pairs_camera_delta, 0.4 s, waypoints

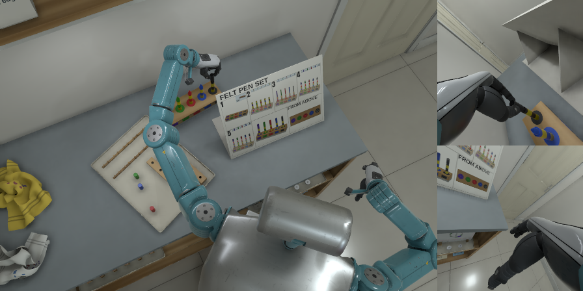R 498 130 1295, -1 38 93, 39 -85 35, 96, tips 15 -12 123, 21 106 124, 4 106 125. L -26 -271 1430, 7 34 94, -89 44 -9, 2, tips 16 -34 124, 16 -59 125, 6 -45 63. Base. Camera 1384, 0 -38 -93

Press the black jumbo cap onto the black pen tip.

R: position x=+0 y=+0 z=+0 | L: position x=+0 y=+4 z=+10 grip=-2 thumb thumb_x=+2 thumb_y=-16 thumb_z=-5 index index_x=+2 index_y=+16 index_z=-6 middle middle_x=+0 middle_y=+1 middle_z=+1
